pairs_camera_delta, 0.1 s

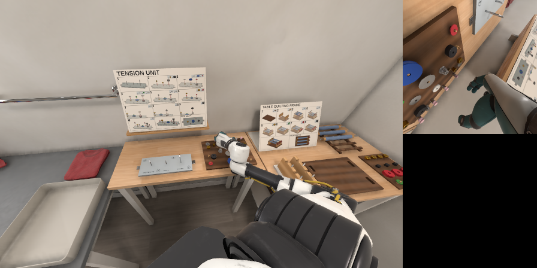R 149 24 792, 40 -32 86, -91 -5 41, 61, tips 15 8 125, 24 83 126, 6 86 125, -10 40 66, -21 39 60. Base. Head -37 41. Camera 1483, 1 -74 -67

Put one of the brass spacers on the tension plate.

position x=+7 y=-15 z=+16 rotation rx=-7.5 ry=-1.0 rz=+3.9 grip=-20 thumb thumb_x=+0 thumb_y=+11 thumb_z=+0 index index_x=+0 index_y=-12 index_z=+0 middle middle_x=+0 middle_y=-12 middle_z=+0 ring ring_x=+0 ring_y=+0 ring_z=+0 little little_x=+0 little_y=+0 little_z=+0 | base forward=+0 left=+0 turn_left=+0.0
